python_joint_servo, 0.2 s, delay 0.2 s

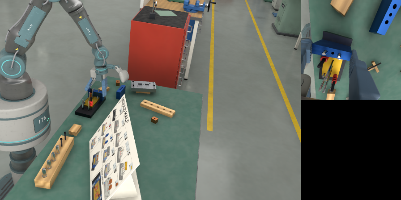R joints -31 25 127 -8 24 131, 417 215 64, 10 -1 -100, 99 -4 10, 90. Torso joints 195. Base. Camera 906 -1093 924, -14 83 -53, 97 23 11
arm.servo_j([-0.542, 0.434, 2.208, -0.146, 0.423, 2.285])
arm.gripper.move(0.090)
torso.move(0.195)
base.move(0.000, 0.000, 0.000)

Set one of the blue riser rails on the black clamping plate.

arm.servo_j([-0.545, 0.399, 2.213, -0.154, 0.441, 2.285])
